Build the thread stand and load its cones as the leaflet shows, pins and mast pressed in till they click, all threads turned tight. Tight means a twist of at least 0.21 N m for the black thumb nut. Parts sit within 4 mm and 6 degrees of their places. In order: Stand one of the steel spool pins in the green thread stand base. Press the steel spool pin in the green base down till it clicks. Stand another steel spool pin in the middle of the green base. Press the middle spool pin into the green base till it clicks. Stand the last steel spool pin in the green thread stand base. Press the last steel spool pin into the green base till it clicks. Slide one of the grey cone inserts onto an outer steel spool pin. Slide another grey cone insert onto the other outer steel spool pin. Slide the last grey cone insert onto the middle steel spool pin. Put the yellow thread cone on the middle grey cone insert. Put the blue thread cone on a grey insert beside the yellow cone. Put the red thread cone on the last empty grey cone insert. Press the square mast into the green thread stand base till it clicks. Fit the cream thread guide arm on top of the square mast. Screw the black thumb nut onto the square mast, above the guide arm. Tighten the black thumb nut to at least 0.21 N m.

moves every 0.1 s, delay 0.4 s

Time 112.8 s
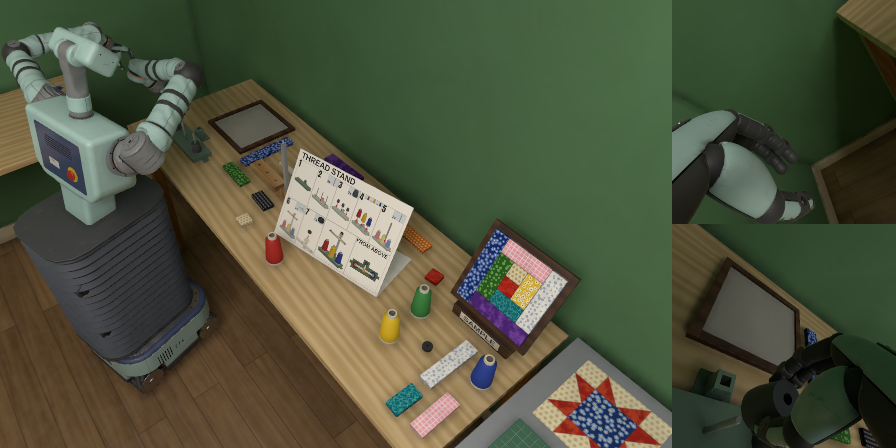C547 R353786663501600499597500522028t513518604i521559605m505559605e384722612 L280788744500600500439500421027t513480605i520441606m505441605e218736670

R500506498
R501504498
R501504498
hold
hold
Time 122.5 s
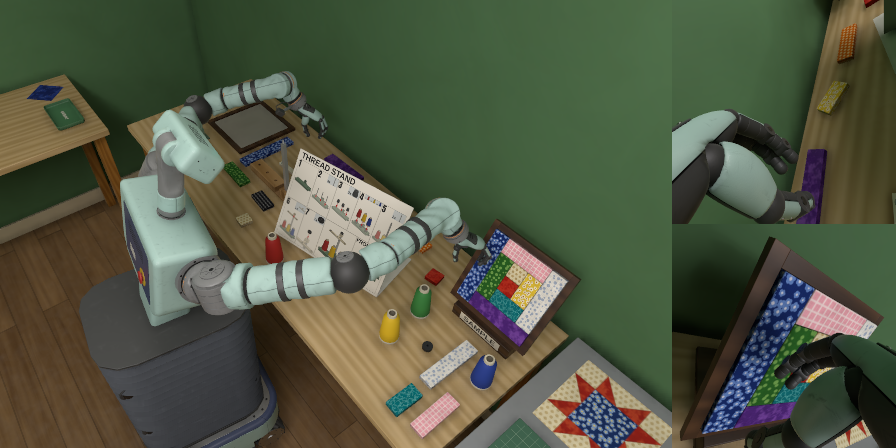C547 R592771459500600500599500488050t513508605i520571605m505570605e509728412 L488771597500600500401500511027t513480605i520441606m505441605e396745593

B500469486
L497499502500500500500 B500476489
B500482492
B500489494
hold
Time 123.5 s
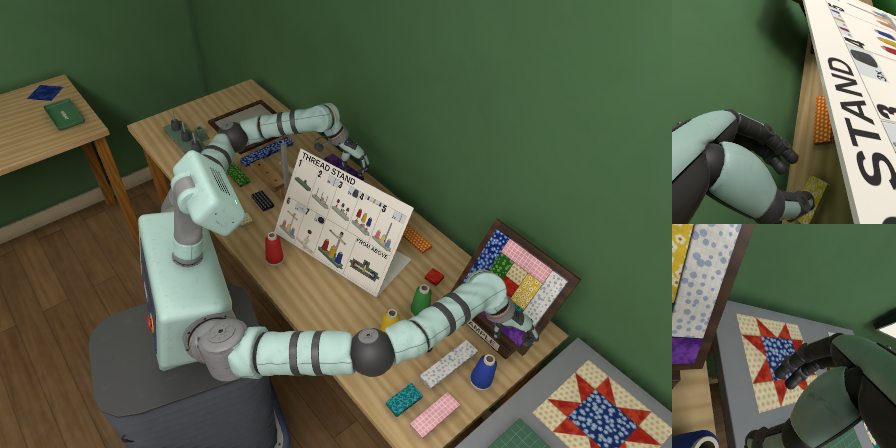C547 R604771410500600500598500478050t513508605i520571605m505570605e516728376 L515771558500600500402500521027t513480605i520441606m505441605e421745567

R487538497500499500500t500495500i500504500 L528469470t500516500i500485500m500485500
R489532499 L529467468m500490500
R491520499 L528468467
R494509500 L526471464
L523477459
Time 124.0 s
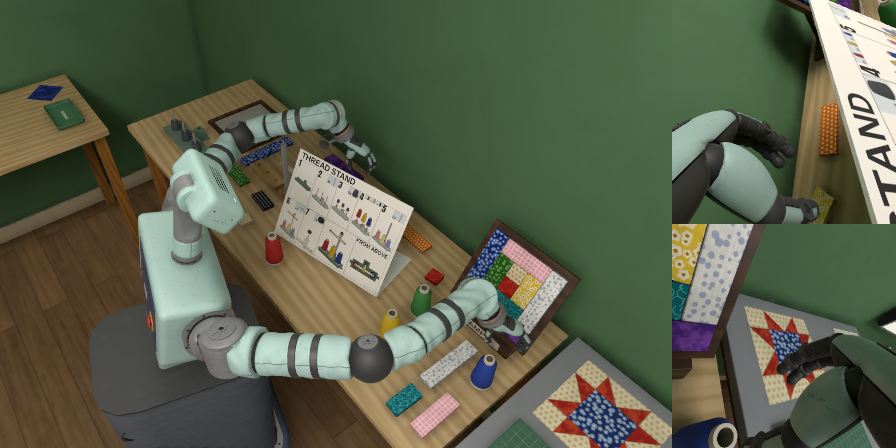C547 R600783411500600500598500479065t513501605i520578605m505578606e516733370 L522763551500600500402500521051t513492605i520428606m505428605e432741562

L519484453
L515490450
L512495448
L511498448
L510499448
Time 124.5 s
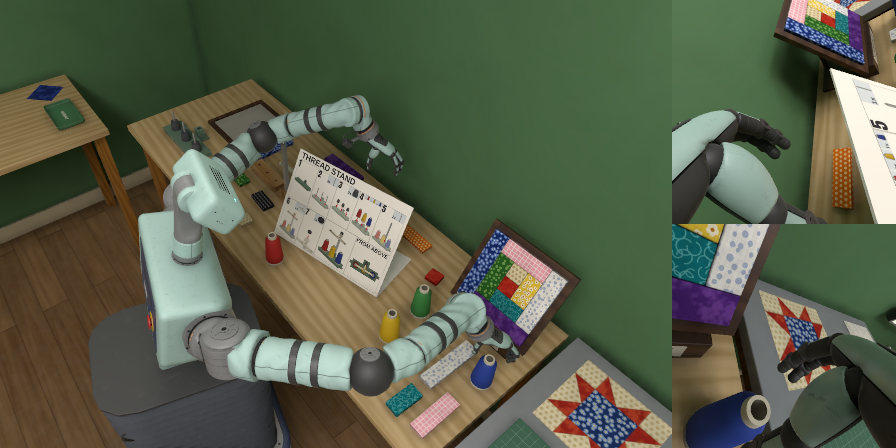C547 R597792411500600500598500479068t512499605i520579606m505579605e516735368 L537749531499600500402499521067t513501605i520421606m505421605e449733549

L509499448
L509500448
L508503449
L504511450
R498498500 L500520453
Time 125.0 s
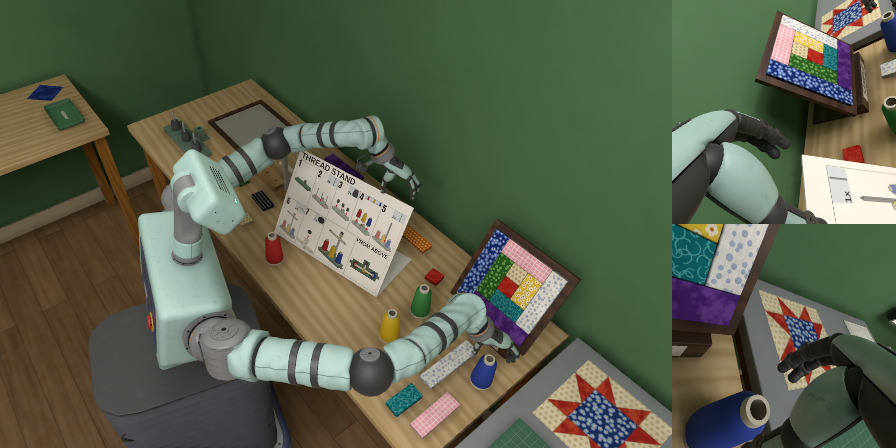C547 R597792411500600500598500479068t512499605i520579606m505579605e516735368 L544748505499600500402499521067t513501605i520421606m505421605e458730539

L495528458
L492534463
L490538466e507515490
L489539468e506516490
L489539468500499500500
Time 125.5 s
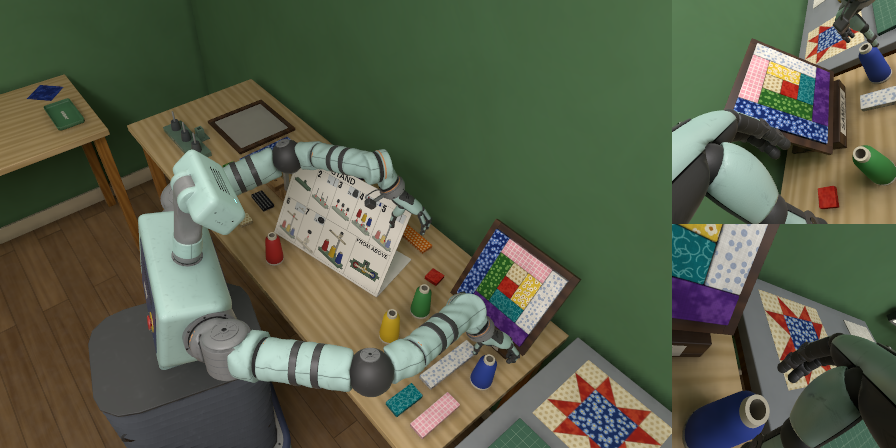C547 R597792410500600500598500479068t512499605i520579606m505579605e516735368 L547755475500600500402500521067t513501605i520421606m505421605e468732523

L489539468
L489537470
L490533473
L493524480
L495515487
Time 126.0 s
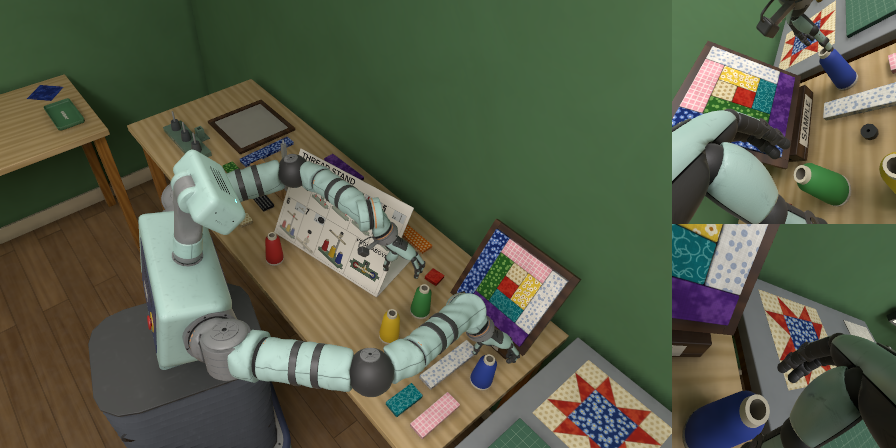C547 R597792410500600500598500479068t512499605i520579606m505579605e516735368 L542777456500600501402500520067t513501605i520421606m505421605e471741516

L496507494
hold
L498498500
hold
hold
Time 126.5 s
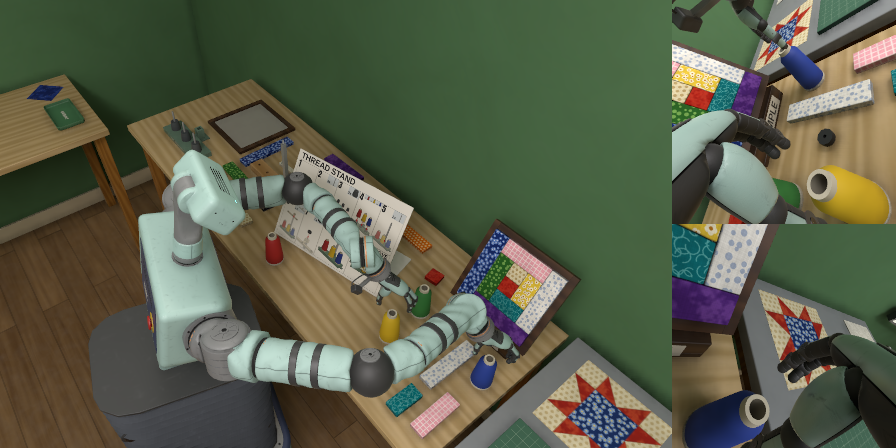C547 R597792410500600500598500479068t512499605i520579606m505579605e516735368 L539791444500600500402499520067t513501605i520421606m505421605e473747510

hold
hold
R498498500
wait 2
L497507500t500498500i500501500m500503500
L496516500t500495500i500503500m500505500
R499498500 L496520500m500505500
L498521500t500496500i500503500
L498518501t500497500i500503500m500502500
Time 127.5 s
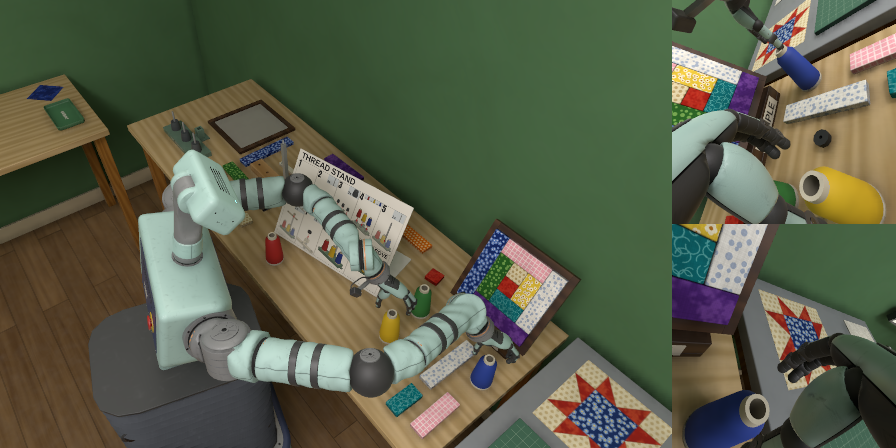C547 R597792410500600500598500479068t512499605i520579606m505579605e516735368 L539792444500600500402500520067t513501605i520421606m505421605e473748510

L498513501t500499500i500499500m500501500
L498506500t500495500i500501500m500503500
Lt500499500m500501500
Lt500498500i500500499m500501500
Lt500501500i500502500m500499500
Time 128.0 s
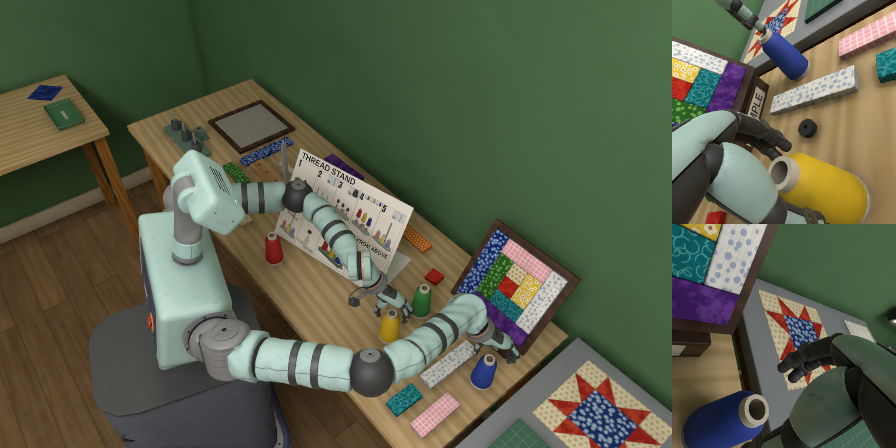C547 R598792410500600500598500479068t512499605i520579606m505579605e516735368 L538803444500600500402500520056t513495605i520426606m505427605e472754510

Lt500498500i500501500m500503500
Lt500496500i500505500m500505500
hold
Lt500496500i500504500m500505500
Lt500496500i500505500m500501500
Lt500496500i500505500m500499500
Lt500496500i500505500
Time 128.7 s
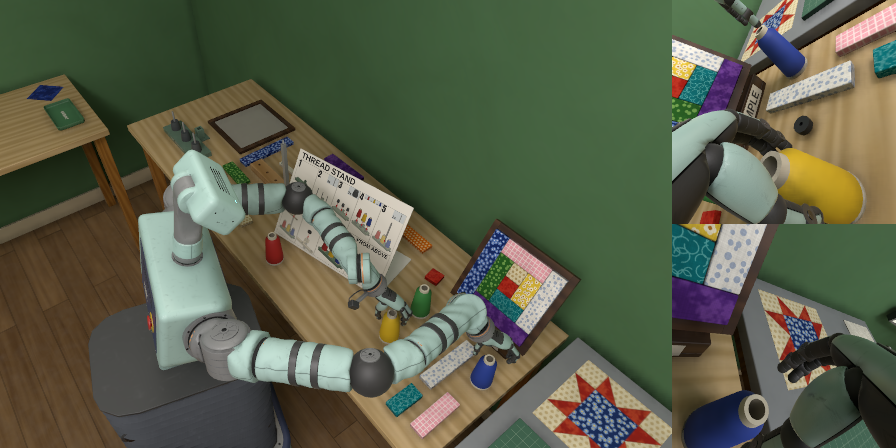C547 R597792410500600500598500479068t512499605i520579606m505579605e516735368 L538804444500600500402500520048t513491605i520429605m505431605e472755510

Lt500498500i500501500m500502500
Lt500492499i500504500m500505499
Lt501486497i499507499m500508498
Lt501484497i499508499m500508498
Lt501483496i499509498m500509498
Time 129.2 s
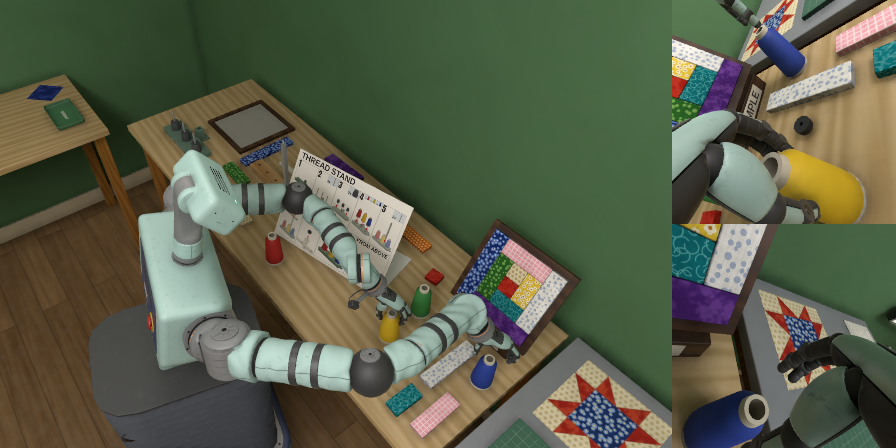C547 R597792410500600500598500479068t512499605i520579606m505579605e516735368 L538804444500600500402500520042t513488605i520434605m505432605e472755510

Lt501484497
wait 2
R497506502t500504500i500496500m500495500 L497487503t501488498i500506499m500506499
R496515503 L494477507500498500500
R497520502i500496500m500495500 L484477519500493500500
R498521501t500503500i500497500m500497500 L474482533500489500500m500507499
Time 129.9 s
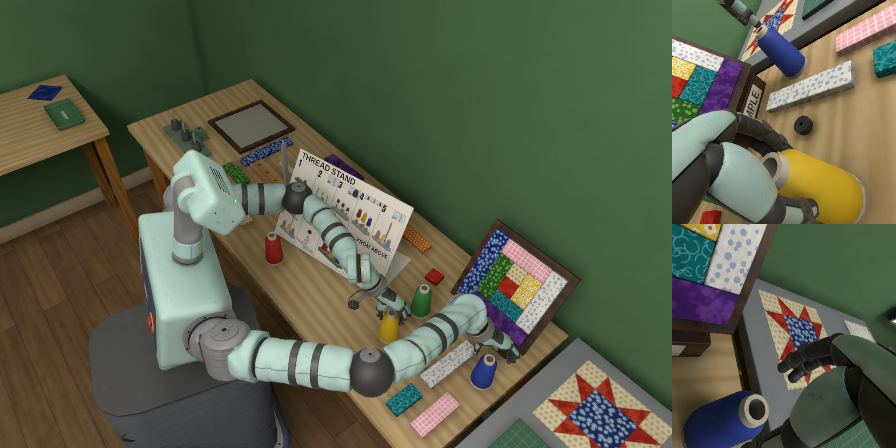C547 R597792410500600500598500479068t512499605i520579606m505579605e516735368 L538804444500600500402500520039t513486604i520435605m505434605e472755510

R497517501t500500499i499500500m500499500 L468485541500486500500t501486498i499507500
R498511501t500506500i500497500m500497500 L467487544500485500500t501484497i499508499m500508498e484483538
R498506500t500499500i500501500m500499500 L466487544500485501500t501483497i499509499m500509498
Rt500506500i500496500m500496500 L466487544500484501500
Rt500499500i500500499m500501500 L466487544501484501500
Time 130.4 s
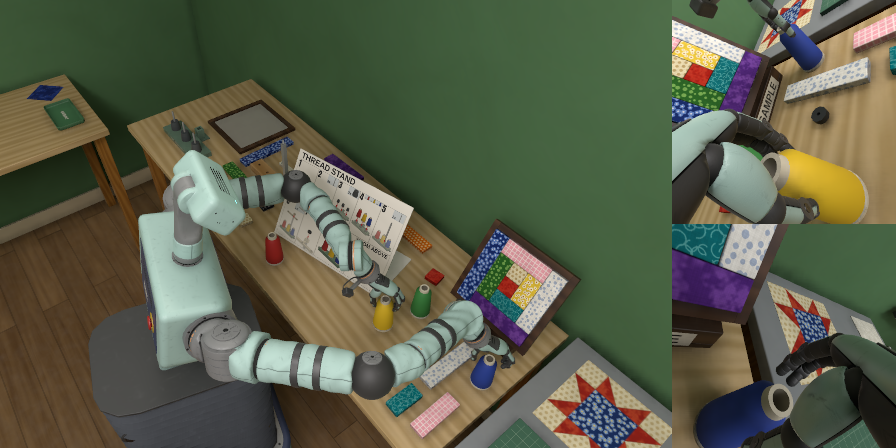C547 R597802411500600500598500479058t513504605i520574606m505574605e517740369 L531795454500600500400500508039t513486604i521435605m505434605e468748524

Rt500500499i500500499 L466488543501485501500
Rt500498500i500501500 L468489541500486501500
L471490537500487501500
L478491529501489501500
L485493520501493501500
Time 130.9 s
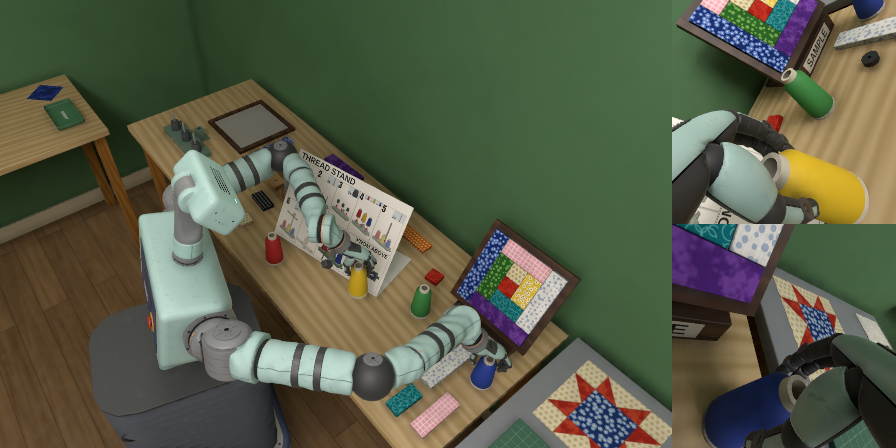C547 R597804411500600500598500479053t513507605i520572605m505572605e517741369 L513789478501600500402501480039t513486604i521435605m506435605e456737543

L492496510501496501500
hold
L499498500500500500500
hold
hold
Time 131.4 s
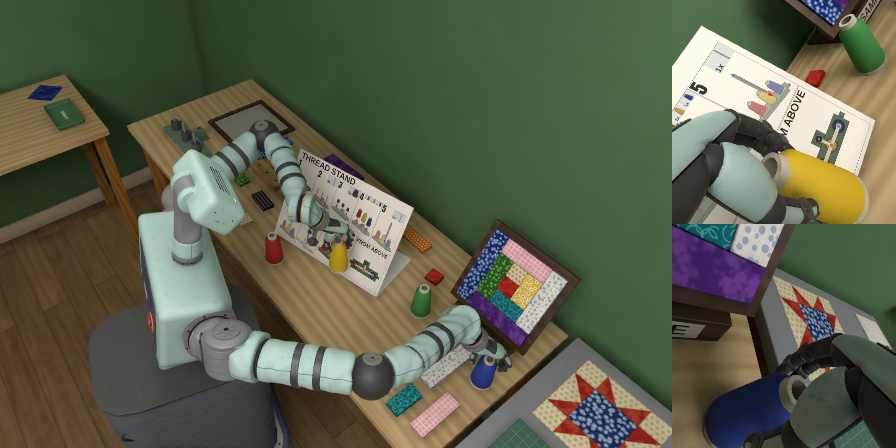C547 R597804411500600500598500479055t513505605i520573605m505573605e517741369 L501785493500600500407500462039t513486604i521435605m506435605e446731552

Rt500503500i500497500m500497500
Rt500505500i500495500m500495500
Ri500495500
Rt500504500i500495500m500495500
Rt500504500i500495500m500495500
Rt500504500i500495500m500495500
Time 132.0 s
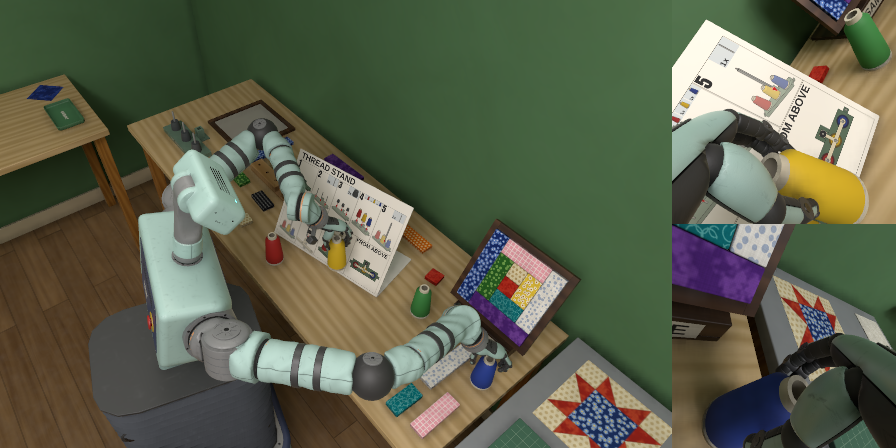C547 R597804411500600500598500479054t513506605i520572605m505573605e517741369 L501785494500600500408500462039t513486604i521435605m506435605e446731552

Rt500504500i500501500m501500500
Rt500505500i500498500m500498500
Rt501511498i499495499m500495498
Rt501516498i499491499m500491498
hold
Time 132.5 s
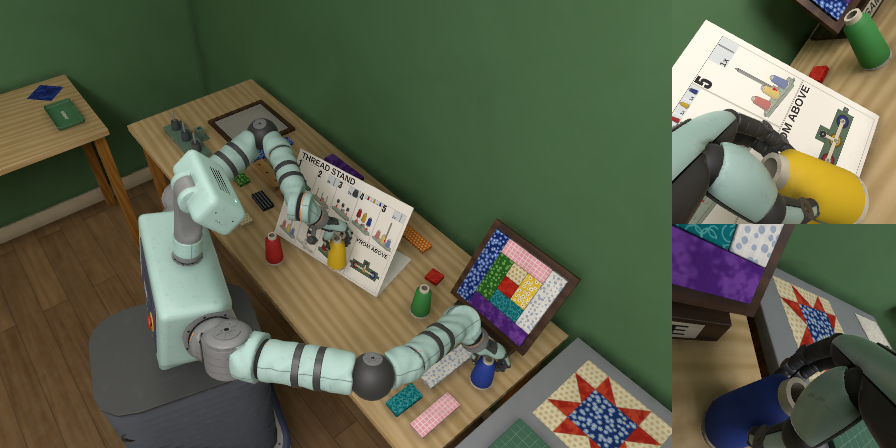C547 R597804411500600500598500479042t513511605i520565605m505565605e517741369 L501785494500600500408500462039t513486604i521435605m506435605e446731552

Rt501516497i499490499m500491498
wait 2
R497487501500499500500 L492490506500502500500
R494476503500498500500 L484480514500505500500
R482471511500494500500 L476470521500507500500
R469470519500490500500 L471465525500508500500
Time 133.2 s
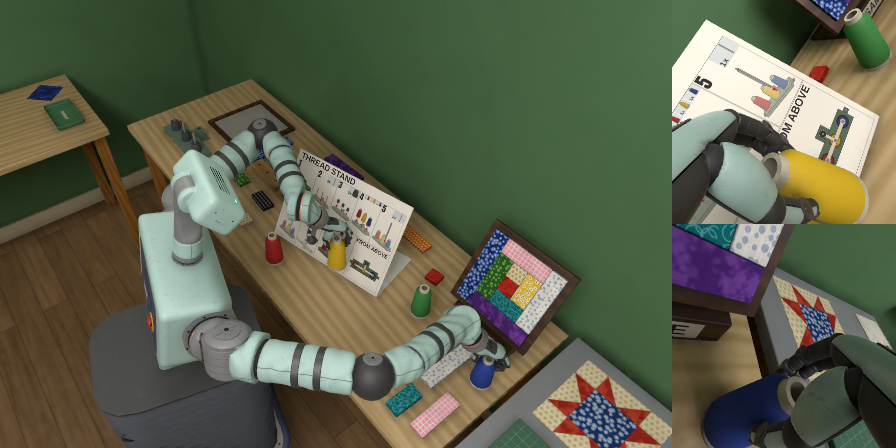C547 R597804411500600500598500479039t513513605i520565606m505565605e517741369 L501785494500600500408500462039t513486604i521435605m506435605e446731552

R462472523500488500500 L470462527500509500500
R460474526500486500500 L471462527500509500500
R460474526500486501500 L473465525500508501500
R460474526500486501500 L476469522500507501500
R459474526500485501500 L481475517500506500500
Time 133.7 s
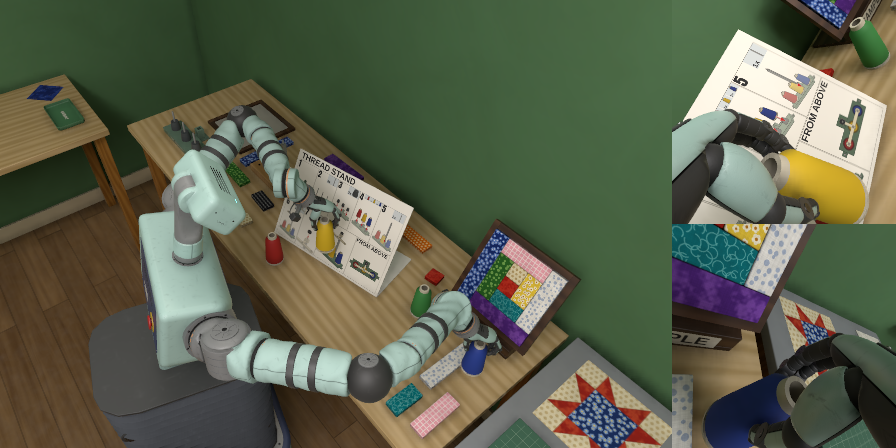C547 R586791418501600500600499493039t513513604i520564606m505565605e514732363 L489770505501600500403501474039t513486604i521435605m506435605e425724562

R459474526501485501500 L487482511500504500500
R459474526501486501500 L493490505
R460475526500486501500
R459477527500485501500
R458479527500485501500
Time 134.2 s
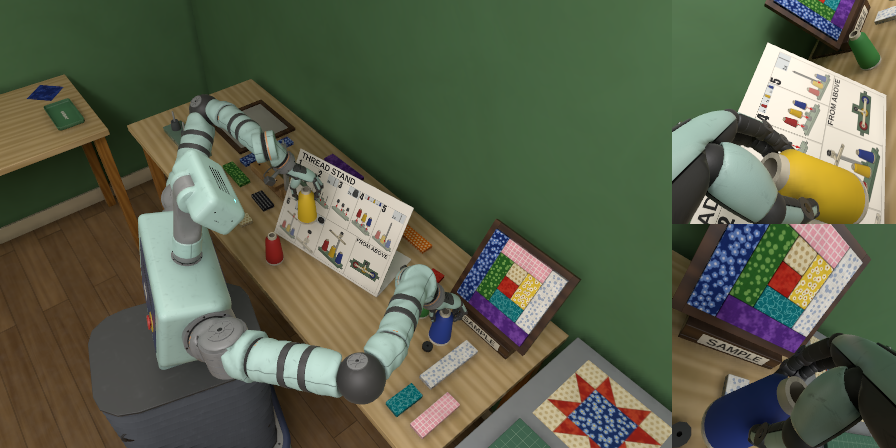C547 R564778433501600500598499520039t513513604i520564606m505565605e511724359 L478756515500600500401500486039t513486604i521435605m506435605e403721565

R456481528500485500500 L499498500t502483497i498509499
R455485528500485500500
R455488529500486501500
R455490529500486501500
R455490529501485501500
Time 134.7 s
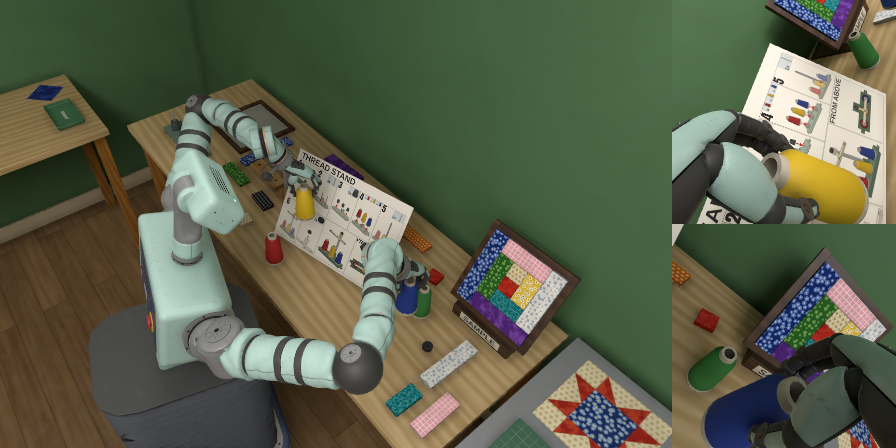C547 R542767448501600500589500546039t513513604i520564606m505565605e510717362 L478755516500600500401500486039t513486604i520435605m506435605e402721565

R455491528501485500500
R455491528500486500500
R456491528500486501500
R459491526500487501500
R463492523501488501500 L499498499500501500500
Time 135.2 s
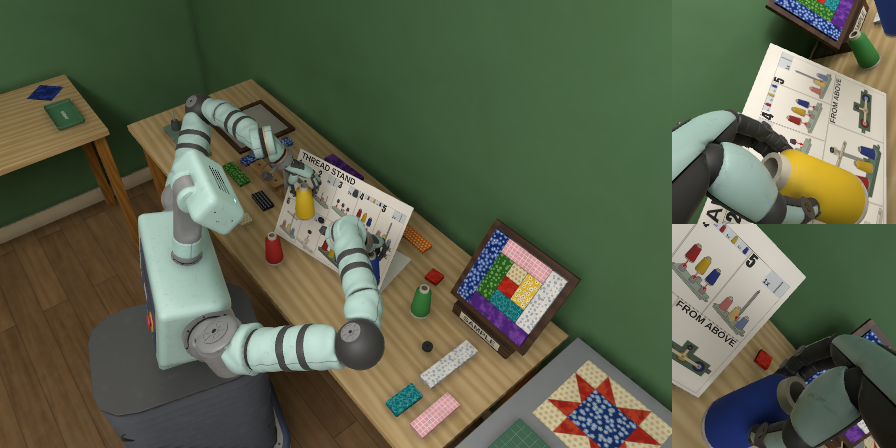C547 R518762464501600500573500568039t513513604i520564606m505565605e511713373 L478755516500600500401500486039t514486604i520435606m506435605e402721565

R471493517501491500500
R481495511500494500500
R490497505
R497498500501499501500
hold
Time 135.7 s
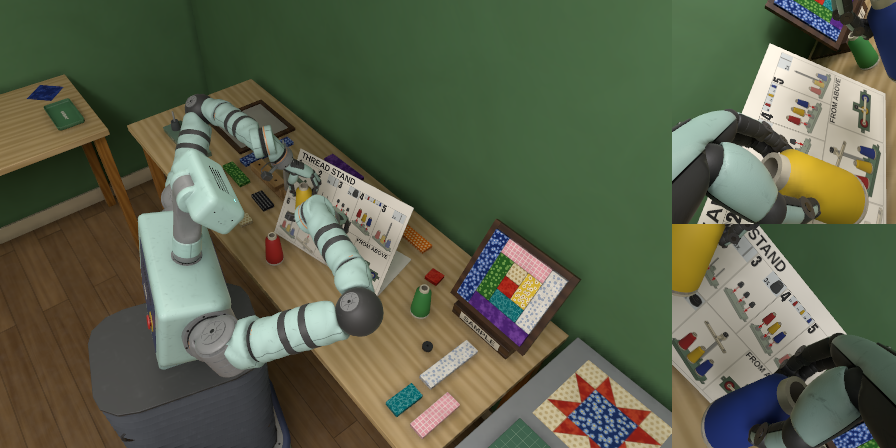C547 R497758477500600500556500583039t513513604i520564606m505565605e510710387 L478755516500600500401500487039t514486604i520435606m506435605e402721565

hold
Rt502517497 Lt500483497
R499498499
L499498498
R500498498
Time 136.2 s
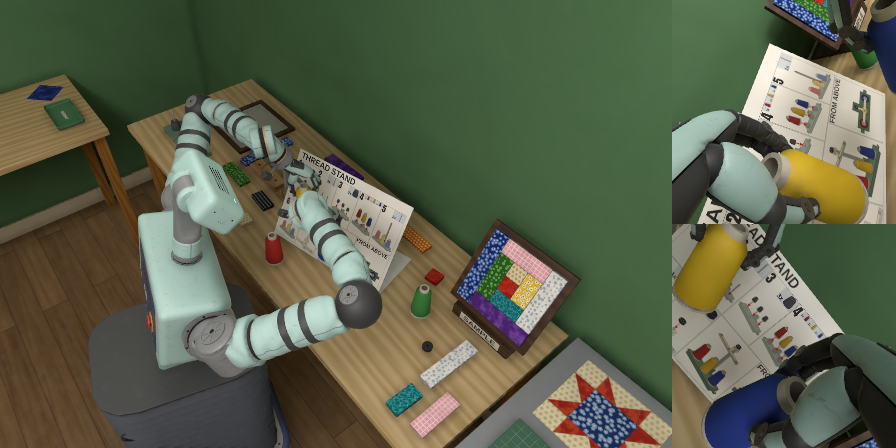C547 R495758479500600500554500584039t513513604i520564606m505565605e510710389 L478755516500600500401500487039t514486604i520435606m506435605e402721565

hold
hold
hold
hold
B500504503
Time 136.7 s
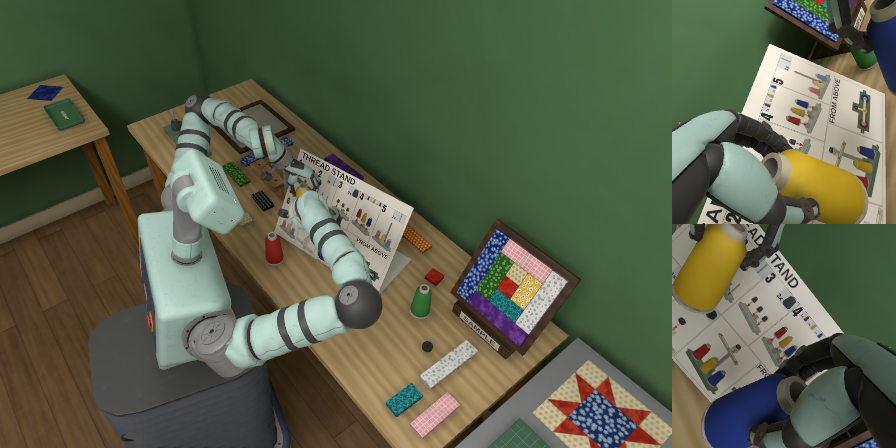C547 R495758479500600500554500584039t513513605i520564606m505564605e510710389 L478755516500600500401500487039t513486604i520435606m506435605e402721565

B500512508
B500522514
R497499504 B499531521
R496499505499500499500 B499539527
B499546531
R498498501 L498498500 B498553535
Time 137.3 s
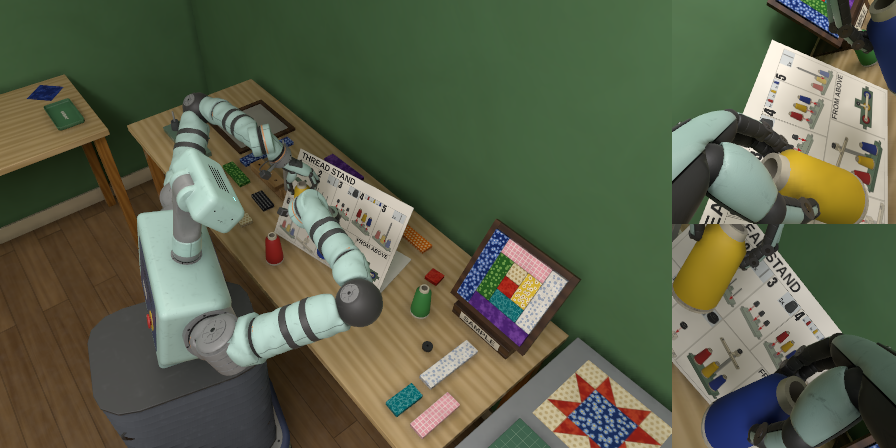C547 R494758482499600501553500585039t513513605i520564606m505564605e510710392 L476755519500600500401500485039t513486604i520435606m506435605e399721568

B497558539
B497562542
B497566545
B497568547
R498498500 B497569547
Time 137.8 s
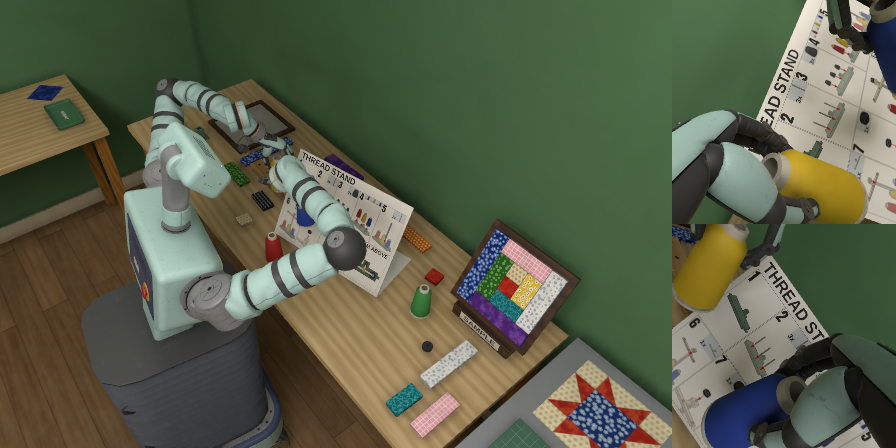C547 R474758520500600500541500591039t513513605i520564606m505564605e501710434 L451755554500600500404500473039t513486604i520435606m506435605e368721592

B497568546
B497567545
Lt499483497i500508499 B497564543
B498560540
B498554537
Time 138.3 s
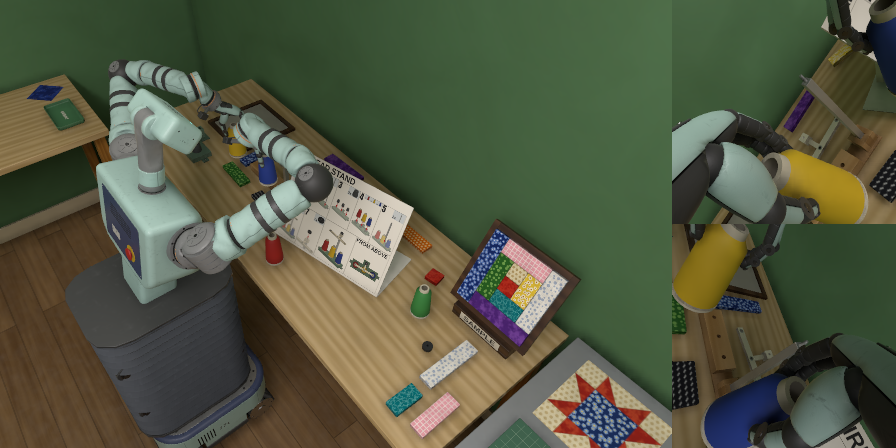C547 R439758565500600500524500597039t513513605i520564606m505564605e482709485 L411755595500600500410500456039t513486604i520435606m506435605e323720617

B498549533
B499542528
B499534523
Lt502483497 B499525518
B500516511
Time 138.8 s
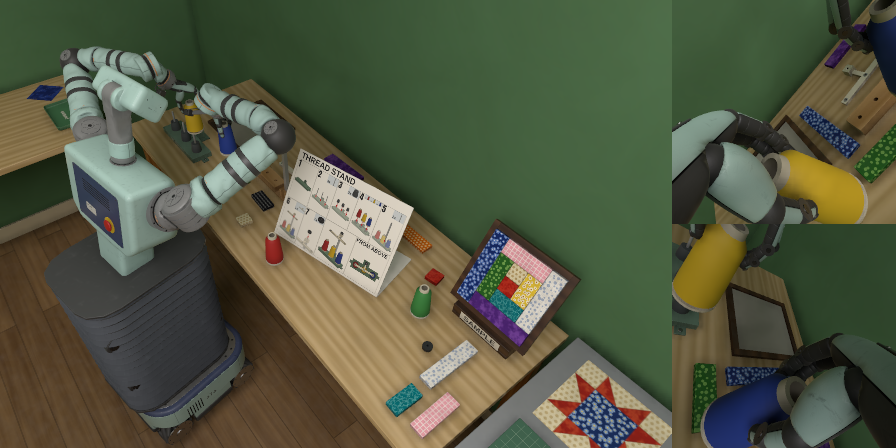C547 R407758595500600500511500599039t513513605i520564606m505564605e463709518 L375755621500600500417500444039t512486604i521435606m506435605e289720630

B500507505
hold
hold
hold
hold
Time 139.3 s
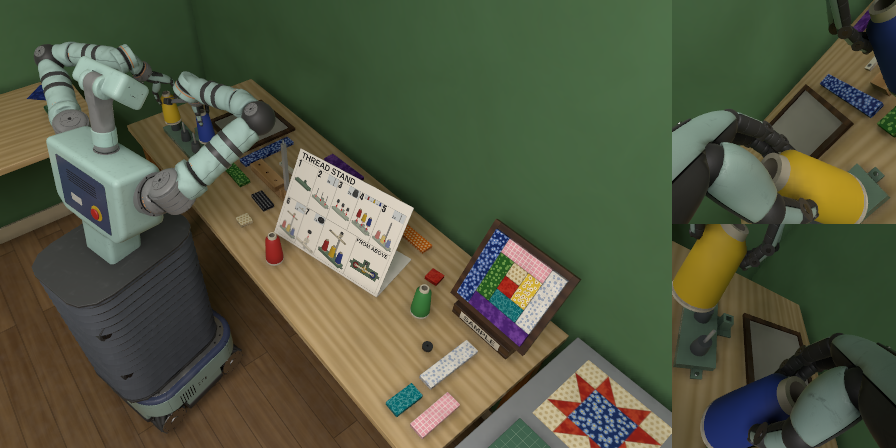C547 R389758609500600500504500600039t513513605i520564606m505564605e448710538 L355755632500600500421500439039t512486604i521435606m506435605e266720637

hold
hold
hold
Lt503483497
hold
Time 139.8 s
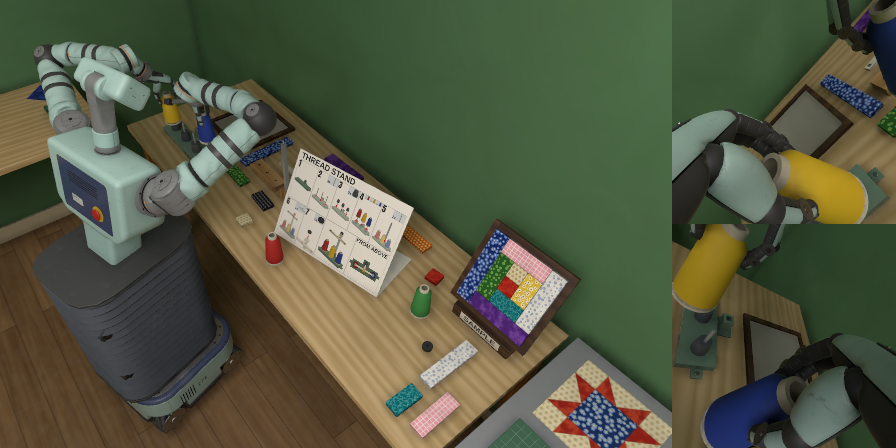C547 R390758608500600500504500600039t513513605i520564606m505564605e448710539 L356755632500600500421500439039t512486604i521435606m506435605e265721636

L500498499
L499503506
L498508516
L496514527
L495519535
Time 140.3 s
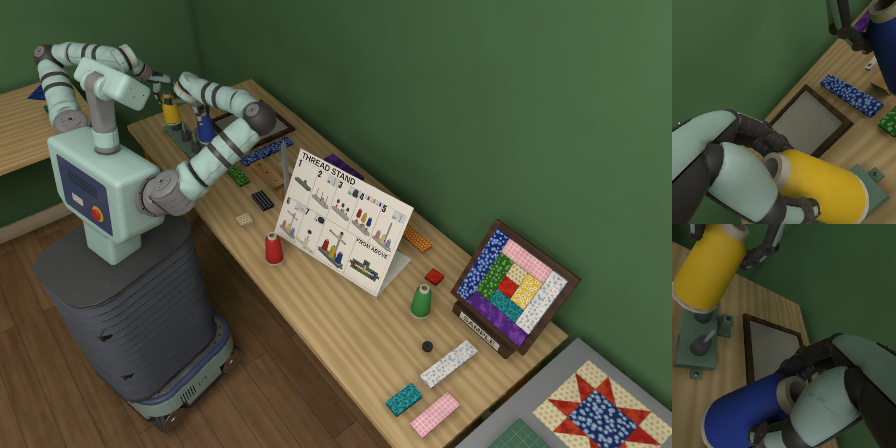C547 R390758608500600500504500600039t513513605i520564606m505564605e448710539 L356755632500600500421500439039t514486605i521435606m506435605e265721636

L496522539
L496522540
L496521537
L496519532
L497517520
